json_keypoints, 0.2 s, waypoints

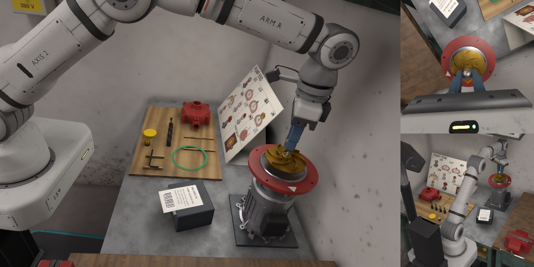R 728 45 310, -1 0 -100, 28 96 0, 22. Base. Camera 507 -429 637, 1 82 -58, 99 7 11
{"arm": {"points": [728.9, 44.9, 429.9, 721.8, 24.8, 310.0, 733.5, 65.1, 309.8]}, "base": [0.0, 0.0, 0.000]}

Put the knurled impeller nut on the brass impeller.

{"arm": {"points": [732.8, 46.0, 421.3, 730.0, 36.6, 301.3, 735.0, 56.0, 301.3]}, "base": [-0.3, 0.0, 0.000]}
